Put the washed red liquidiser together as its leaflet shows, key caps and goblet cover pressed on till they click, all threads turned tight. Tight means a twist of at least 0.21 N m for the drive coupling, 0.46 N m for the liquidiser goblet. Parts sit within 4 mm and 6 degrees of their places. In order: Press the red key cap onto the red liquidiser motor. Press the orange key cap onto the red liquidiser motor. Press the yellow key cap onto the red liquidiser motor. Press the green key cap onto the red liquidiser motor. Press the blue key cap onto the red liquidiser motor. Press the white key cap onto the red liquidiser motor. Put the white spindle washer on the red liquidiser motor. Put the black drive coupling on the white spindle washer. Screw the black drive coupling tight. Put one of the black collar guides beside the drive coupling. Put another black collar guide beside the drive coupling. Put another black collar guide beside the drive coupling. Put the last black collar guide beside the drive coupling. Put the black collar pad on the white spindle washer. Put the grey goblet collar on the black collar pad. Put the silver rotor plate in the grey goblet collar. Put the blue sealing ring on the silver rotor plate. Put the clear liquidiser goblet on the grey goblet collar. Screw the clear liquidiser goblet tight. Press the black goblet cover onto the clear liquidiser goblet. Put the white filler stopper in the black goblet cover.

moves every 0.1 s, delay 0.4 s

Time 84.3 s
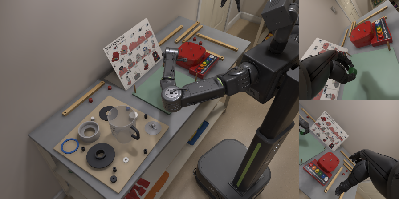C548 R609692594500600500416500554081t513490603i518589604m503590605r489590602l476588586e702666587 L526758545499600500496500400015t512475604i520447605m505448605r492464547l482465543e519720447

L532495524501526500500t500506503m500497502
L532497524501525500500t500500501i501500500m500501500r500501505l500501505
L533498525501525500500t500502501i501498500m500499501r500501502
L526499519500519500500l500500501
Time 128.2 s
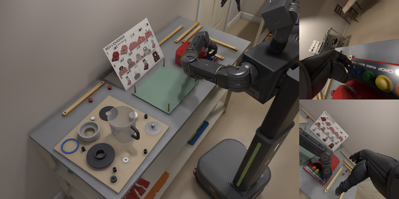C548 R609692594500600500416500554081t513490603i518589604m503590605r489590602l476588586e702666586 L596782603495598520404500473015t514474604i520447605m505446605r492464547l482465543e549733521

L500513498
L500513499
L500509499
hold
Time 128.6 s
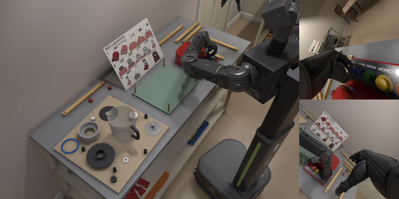C548 R609692594500600500416500554081t513490603i518589604m503590605r489590602l476588586e702666586 L596783603495598520404500473015t513474604i520447605m505446605r492464547l482465543e549733521

hold
hold
hold
L500502499t500484495i498507498m500509496
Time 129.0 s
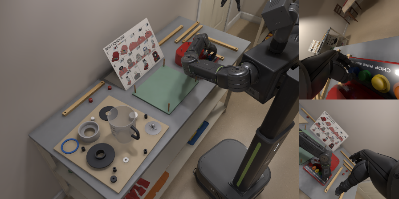C548 R609692594500600500416500554081t513490603i518589604m503590605r489590602l476588586e702666586 L595787603495598520404500473015t513474604i520447605m505446605r492464547l482465543e550734521

L500504499t501483494i498508497
L500508498t501482494i498509497m500510496
L500510498t501481494
L500510498i499508498
L500509499
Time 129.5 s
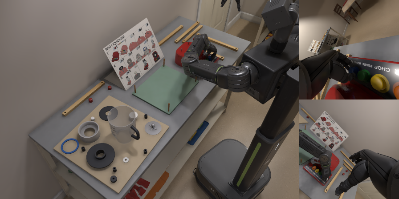C548 R609692594500600500416500554081t513490603i518589604m503590605r489590602l476588586e702666586 L595787603495598520404500473015t513474604i520447605m505446605r492464547l482465543e550735521

Li499506498
hold
L499501499
L499498500
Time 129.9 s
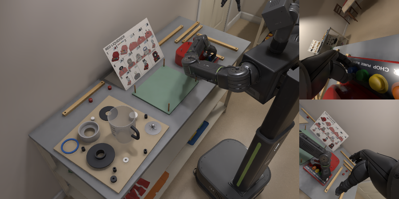C548 R609692594500600500416500554081t513490603i518589604m503590605r489590602l476588586e702666586 L596789603495598520404500473013t512474604i519449604m505447605r492464547l482465543e550736521

L499496500
L500494499
L500494499
hold
hold
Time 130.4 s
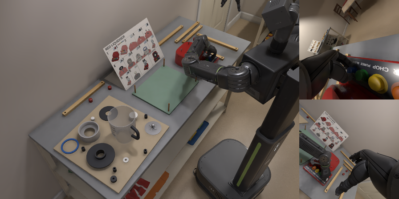C548 R609693594500600500416500554081t513490603i518589604m503590605r489590602l476588586e702666586 L595789603495598520404500473013t513474604i519449604m506447605r492464547l482465543e550736521

Lt500486495i499505498m499508496
Lt500495499i500502500m500503499
Lt500501500i500499500m500499500
Lt500501500i500499500m500499500
Lt500501500i500498500m500498500
Lt500501500i500498500m500497500
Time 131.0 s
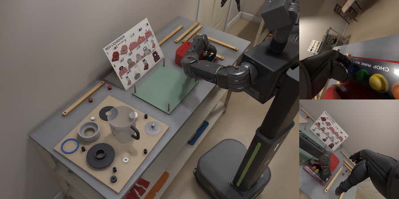C548 R609692594500600500416500554081t513490603i518589604m503590605r489590602l476588586e702666586 L595788603495598519404500473014t513474605i520448605m506447605r492464547l482465543e550735521

Lt500503500i500496500m500496500
Lt500503499i500498500
Lr500501501l500500501
Lt499501500i500499500
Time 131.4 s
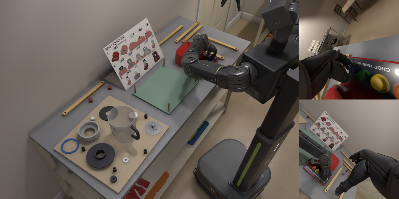C548 R609692594500600500416500554081t513490603i518589604m503590605r489590602l476588586e702666586 L596787603495598520404500473019t514477605i520446605m505445605r492464547l482465543e550735521

L500498498r500502505l500502504
L500493498r500501503l500501503
L500487498r500501506l501501505
L500483496
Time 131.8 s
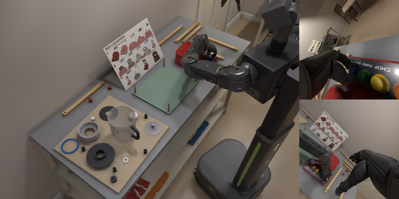C548 R609692594500600500416500554081t513490603i518589604m503590605r489590602l476588586e702666586 L596788603495598520404500473025t513480604i520443605m505441605r492464547l482465543e550735521

L500483491r500500504l501501502
L500482480r500500502l500500501
L499481469l500500501e474490481
L499478456l500500501
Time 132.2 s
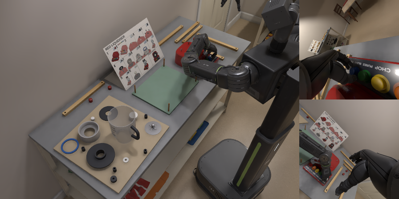C548 R609692594500600500416500554081t513490603i518589604m503590605r489590602l476588586e702666586 L596785603495598520404500473026t513480605i520442605m505441605r492466553l482467548e549734521

L499476448
L500476446
L500478449
L500482459
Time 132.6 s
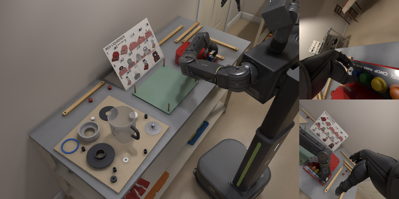C548 R609692594500600500416500554081t513490603i518589604m503590605r489590602l476588586e702666586 L596781598494598520404500473026t513480605i520442605m505441605r492466555l482467549e544732518

L500488470
L500493482
hold
hold
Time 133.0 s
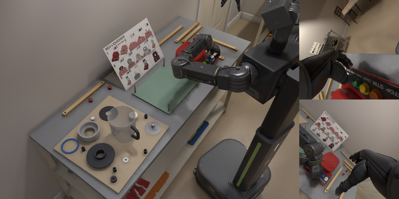C548 R609692594500600500416500554081t513490603i518589604m503590605r489590602l476588586e702666586 L595773582494598521404500473026t513480605i520442605m505441605r492466556l482467550e534728508

hold
hold
B499501497
B497504489
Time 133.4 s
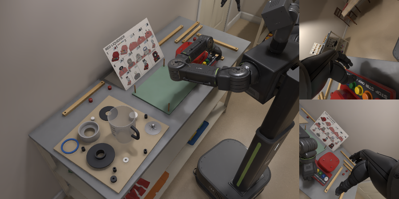C548 R609692594500600500416500554081t513490603i518589604m503590605r489590602l476588586e702666586 L595770575495598520404500473026t513480605i520442605m505441605r492466556l482467550e530727503

B494508478
B490513465
B487517454
B484521443
B482525435
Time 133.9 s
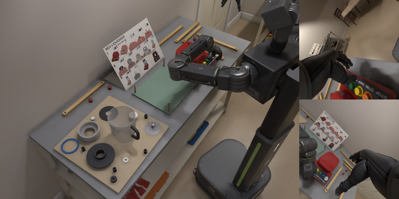C548 R611693594500600500417500555081t513490603i518589604m503590605r489590602l476588586e705666583 L597770575495598520403500475026t513480605i520442605m505441605r492466556l482467550e530727505

B480528427
B479530422
B478531418
B478531416
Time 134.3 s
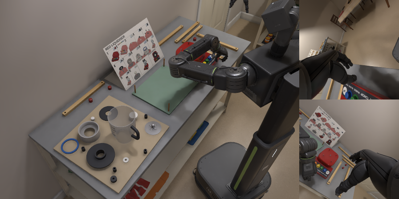C548 R622692590500600500424500564081t513490603i518589604m503590605r489590602l476588586e713666569 L606770572497598520401500486026t513480605i520442605m505441605r492466556l482467550e531727510

B478531417
B478530420
B479529424
B481526430
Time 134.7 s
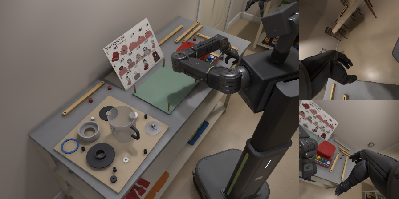C548 R643692577500600500442500581081t513490603i518589604m503590605r489590602l476588586e728666530 L623770564502598520401500511026t513480605i520442605m505441605r492466556l482467550e537727523

B483523438
B486520447
B489516458
B492511469
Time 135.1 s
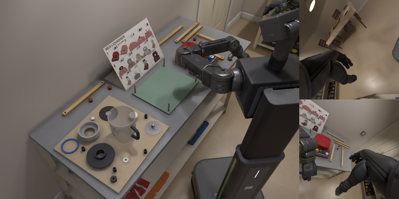C548 R658692563500600500459500591081t513490603i518589604m503590605r489590602l476588586e732666505 L636770554506598519405500530026t513480605i520442605m505441605r492466556l482467550e542727530

B495506482
hold
hold
hold
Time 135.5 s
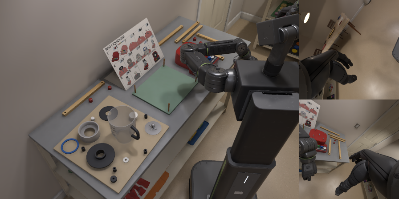C548 R667692550500600500474500596081t513490603i518589604m503590605r489590602l476588586e731666482 L644770545509598518411500545026t513480605i520442605m505441605r492466556l482467550e548727536

hold
hold
L495497499500498500500t500501500i500498500m500499500
L491495500500496500500t500504500i500495500m500496500
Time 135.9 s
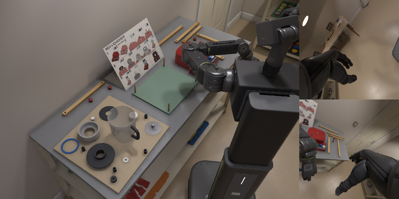C548 R669692548500600500477500597081t513490603i518589604m503590605r489590602l476588586e731666477 L646770543510598518412500548026t513480605i520442605m505441605r492466556l482467550e549727537

L480495502500491500500i500496500
L468496503500486499500
L456498505500481499500
L448499505500478499500
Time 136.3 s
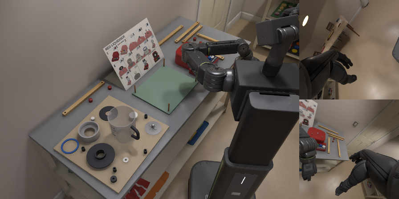C548 R669692548500600500477500597081t513490603i518589604m503590605r489590602l476588586e731666477 L645770543510598518412500547026t513480605i520442605m505441605r492466556l482467550e549727537

L445500506500476499500
L444500506500475499500
L444500507500475499500
L444500507499475500500
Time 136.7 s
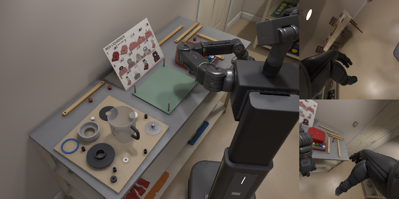C548 R669692548500600500477500597081t513490603i518589604m503590605r489590602l476588586e731666477 L637769545508598519406501535034t513484605i520438605m505437605r492466556l482467550e540726534

L444500506499475500500e457490464
L444500505500475500500e459488462
L444500505500475499500
L444500504500475500500
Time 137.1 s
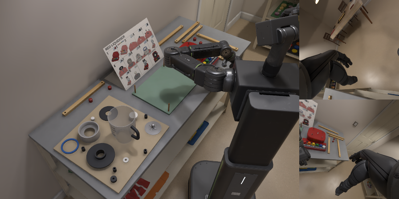C548 R669692548500600500477500597081t513490603i518589604m503590605r489590602l476588586e731666477 L617769547503598521400502505034t513484605i520438605m505437605r492466556l482467550e519725522

L444500503500475500500
L444500503500475500500
L445500502501475500500
L445500501501475499500
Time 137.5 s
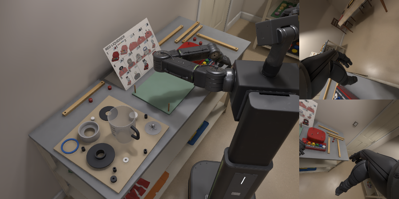C548 R669692548500600500477500597081t513490603i518589604m503590605r489590602l476588586e731666477 L599769550499598521403503477034t513484605i520438605m505437605r492466556l482467550e506721510

L445500500501474500500
L445499499500474500500
L445499498500475500500
L445499498501475500500
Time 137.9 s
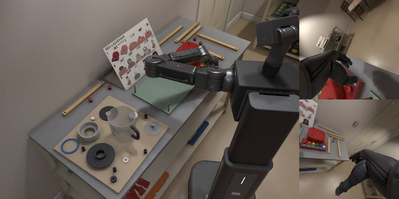C548 R669692548500600500477500597081t513490603i518589604m503590605r489590602l476588586e731666477 L581769551493598520413504451034t513484605i520438605m505437605r492466556l482467550e497717495

L444500496501475500500
L445500495501475500500
L445500494501475500500
L446499494501475500500
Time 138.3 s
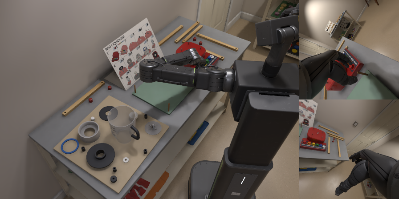C548 R669692548500600500477500597081t513490603i518589604m503590605r489590602l476588586e731666477 L565769551489598518428505431034t513484605i520438605m505437605r492466556l482467550e493712485

L446499493501474500500e498488468
L447499491501474500500
L448500490501474500500
L448501489501475500500
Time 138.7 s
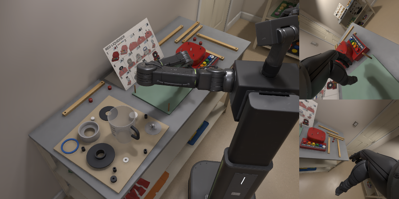C548 R669692548500600500477500597081t513490603i518589604m503590605r489590602l476588586e731666477 L547769550486598515449506414034t513484605i520438605m505437605r492466556l482467550e490706473

L449501488501475500500
L450501487501475501500
L451500485500475501500
L451500484500475501500
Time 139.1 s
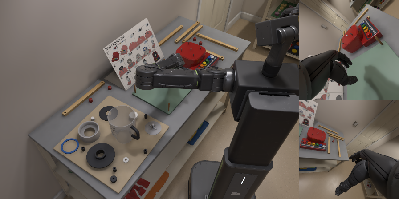C548 R669692548500600500477500597081t513490603i518589604m503590605r489590602l476588586e731666477 L529769548482598512476507403034t513484605i520438605m505437605r492466556l482467550e490702463

L452501483501475500500
L452501483501474501500
L453502482501474501500e502500486
L453502481500474501500
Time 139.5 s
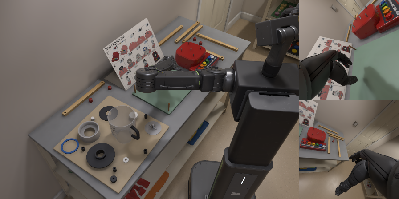C548 R669692548500600500477500597081t513490603i518589604m503590605r489590602l476588586e731666477 L513770544480598507503508400034t513484605i520438605m505437605r492466556l482467550e491699456

L454502479501475501500
L455502478501475501500
L455503477501475501500
L456503477500475501500
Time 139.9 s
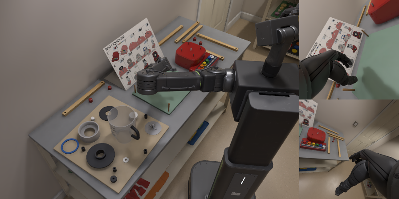C548 R668692548500600500477500597081t513490603i518589604m503590605r489590602l476588586e731666477 L497770539478598502531509405034t513484605i520438605m505437605r492466556l482467550e492698451

L456504476500475501500
L457504476500475501500
L457505474500474501500
L458506473500474501500e499506499
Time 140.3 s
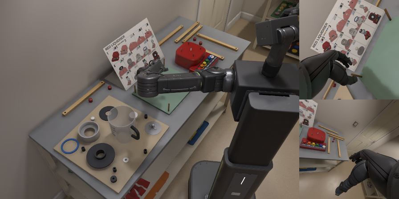C548 R668692548500600500477500597081t513490603i518589604m503590605r489590602l476588586e731666477 L482771533478598497556510418034t513484605i520438605m505437605r492466556l482467550e492698447

L458507472500474501500e499506500
L459507472500475501500
L459507471500475502500
L459507470500475502500
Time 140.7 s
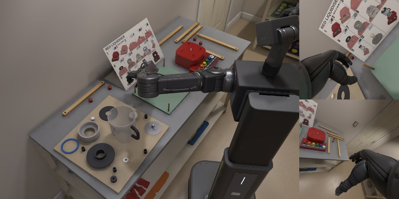C548 R668692548500600500477500597081t513490603i518589604m503590605r489590602l476588586e731666477 L466773524480597490579510439034t513484605i520438605m505437605r492466556l482467550e493698446

L460508469500475502500
L460508469500475501500
L461509468500475501500
L461509467500475501500
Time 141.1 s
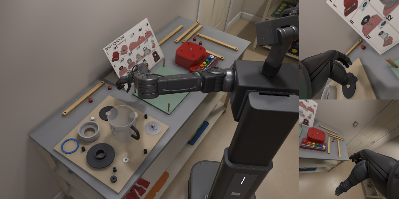C548 R668692548500600500477500597081t513490603i518589604m503590605r489590602l476588586e731666477 L454776516483597485591510461034t513484605i520438605m505437605r492466556l482467550e492699447

L461510466500475502500
L461510466500474502500
L461510466500474502500
L461510466500475501500
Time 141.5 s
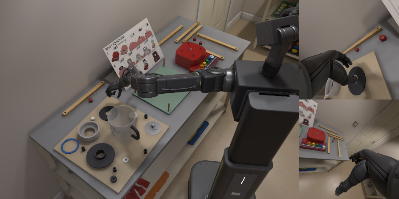C548 R668692548500600500477500597081t513490603i518589604m503590605r489590602l476588586e731666477 L439779505487597481599511491034t513484605i520438605m505437605r492466556l482467550e491701450

L462510466499475501500
L464509468499477501500
L474506478499483501500
hold
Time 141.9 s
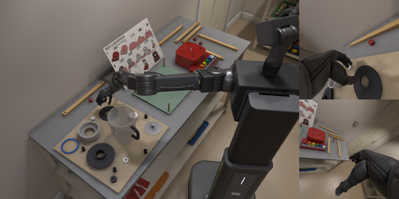C548 R668692548500600500477500597081t513490603i518589604m503590605r489590602l476588586e731666477 L426783495492597478597512520034t513484605i520438605m505437605r492466556l482467550e490704456

hold
hold
L501499498500500501500
hold
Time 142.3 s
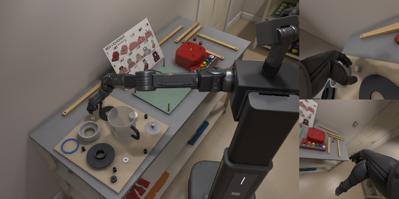C548 R668692548500600500477500597081t513490603i518589604m503590605r489590602l476588586e731666477 L416786486497597476591513541034t513484605i520438605m505437605r492466556l482467550e490708464

L501499499
hold
L497500496500498500500
L491503490500494500500
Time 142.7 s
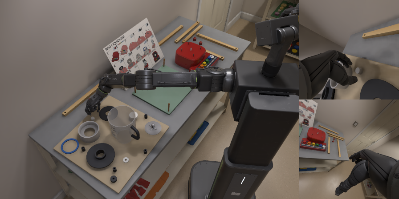C548 R669692548500600500477500597081t513490603i518589604m503590605r489590602l476588586e731666477 L415786485497597475589513543034t513484605i520438605m505437605r492466556l482467550e490708466

L488507488500492500500
L490510491
L495510496
L499506498500499501500
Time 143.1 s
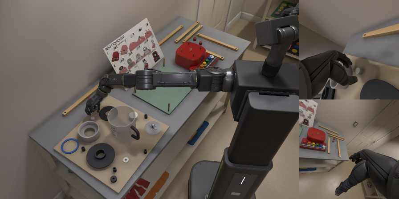C548 R668692548500600500477500597081t513490603i518589604m503590605r489590602l476588586e731666477 L414787484498597475588513545034t513484605i520438605m505437605r492466556l482467550e490709467

hold
hold
L501499499
hold
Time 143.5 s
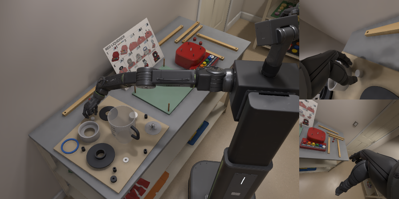C548 R668692548500600500477500597081t513490603i518589604m503590605r489590602l476588586e731666477 L411790482499597475586513550034t513484605i520438605m505437605r492466556l482467550e490712473

hold
L502505500
L502510500
L502515500
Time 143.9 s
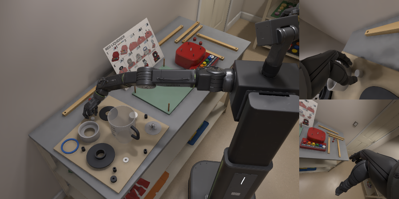C548 R668692548500600500477500597081t513490603i518589604m503590605r489590602l476588586e731666477 L411790482499597475586514550034t513484605i520438605m505437605r492466556l482467550e490712473

L502515500
L501511500
hold
hold
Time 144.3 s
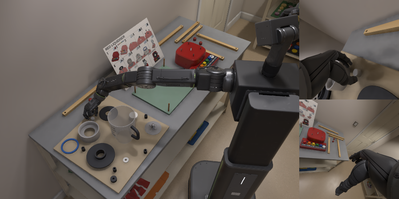C548 R668692548500600500477500597081t513490603i518589604m503590605r489590602l476588586e731666477 L412793482499597475586514550034t513484605i520438605m505437605r492466556l482467550e491714476

hold
hold
hold
hold
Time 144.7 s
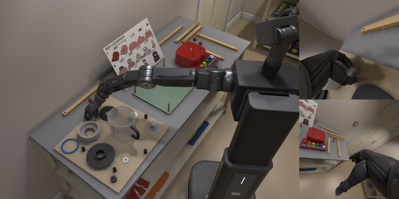C548 R668692548500600500477500597081t513490603i518589604m503590605r489590602l476588586e731666477 L412796483499597475586514550034t513484605i520438605m505437605r492466556l482467550e492716479

hold
L503498499
L504498499
hold
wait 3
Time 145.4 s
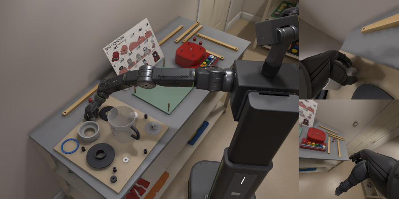C548 R668692548500600500477500597081t513490603i518589604m503590605r489590602l476588586e731666477 L412796483499597475586514550034t513484605i520438605m505437605r492466556l482467550e492716479

Lt500494500i500503500m500504500
Lt500493500i500509500m500510500
Lt500493500i500511500m500511500
Lt500494500i500505500m500506500
Lt500495500i500504500m500504500
Lt500496499i500501500m500502499
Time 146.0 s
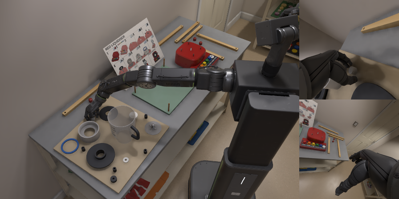C548 R668692548500600500477500597081t513490603i518589604m503590605r489590602l476588586e731666477 L412796483499597475586514550032t513483605i520438605m505438605r492466556l482467550e491715478

Lt501492497i499504499m500504498r500500498l500500499
Lt501488496i499506498m499506497l500500498
L501498499r500500497l501500498
L501493499t501488497i499507498m500507498l501500498
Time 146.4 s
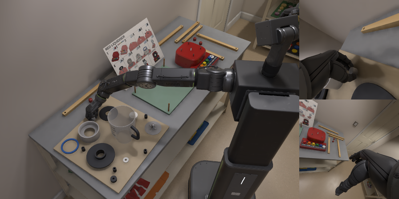C548 R668692548500600500477500597081t513490603i518589604m503590605r489590602l476588586e731666477 L412796483499597475586514550017t513477605i520446606m506447606r492466556l482467550e491715478

L501488499r500500498l501500498
L501484498r500500498l500500498
L501483498
Lt501487496i499506498r500500498l500500498
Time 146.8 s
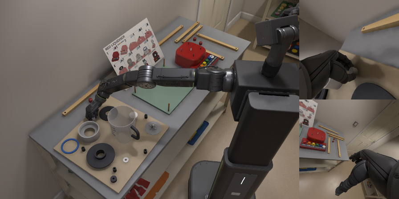C548 R668692548500600500477500597081t513490603i518589604m503590605r489590602l476588586e731666477 L412796483499597475586514550015t513476604i520447605m505448605r492466553l482467548e491715478

L501493499
Lr500500498l500499498
hold
hold
